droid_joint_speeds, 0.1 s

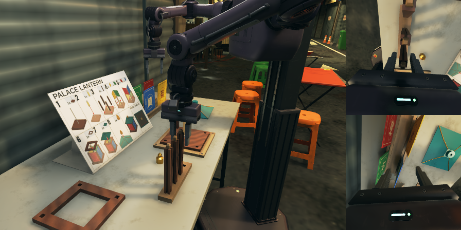R joints 101 69 -106 108 -84 2 50, 434 -338 1029, 0 0 -100, -98 18 0, 62. L joints 102 52 -126 101 -63 2 12, 461 288 941, 0 1 -100, 82 -57 0, 34. Torso joints 826. Base. Camera 649 930 1295, -23 -90 -37, -97 24 2

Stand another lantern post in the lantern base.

[0.00, 0.00, 0.00, 0.00, 0.00, 0.00, 0.00, 0.44, 0.00, 0.00, 0.00, 0.00, 0.00, 0.00, 0.00, 1.00, 0.000, 0.000, 0.000, 0.00]
